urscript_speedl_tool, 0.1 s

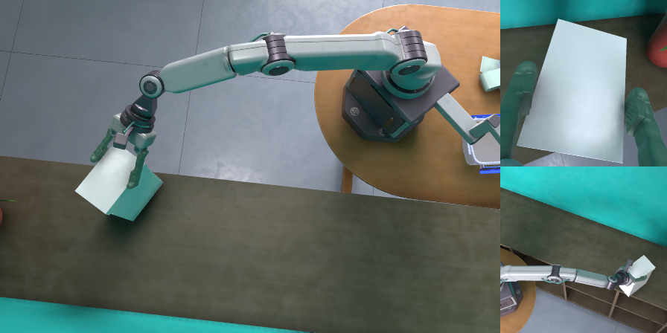R -292 960 195, -48 57 -67, -81 0 58, 86. Camera 1200, 0 98 20, 100 0 0

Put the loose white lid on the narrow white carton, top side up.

speedl(in_tool([-0.015, -0.003, 0.015, 0.00, 0.00, 0.00]), a=5)
rq_move(43)
